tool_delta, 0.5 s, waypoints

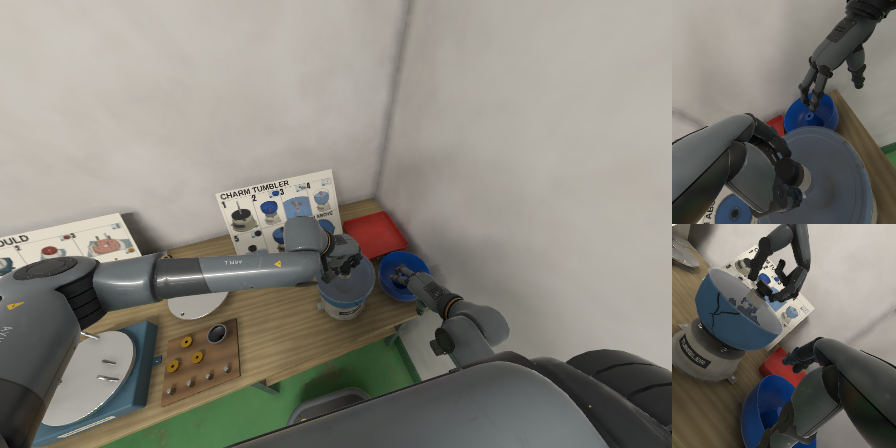R 207 616 279, -7 94 33, -50 -32 81, 96, tips 17 -13 122, 29 106 123, 6 107 125, -13 40 67. L 24 551 327, -1 100 0, -82 -1 -58, 37, tips 17 -20 123, 26 -74 125, 6 -74 124, -13 -40 67. Base. Head -14 49. Camera 770, 0 75 66, 100 0 0

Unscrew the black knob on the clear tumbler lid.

R500500500t500500500i500500500r500499500 L496498498501501592499t500500500i500500500m500501500r500500500 B500500500
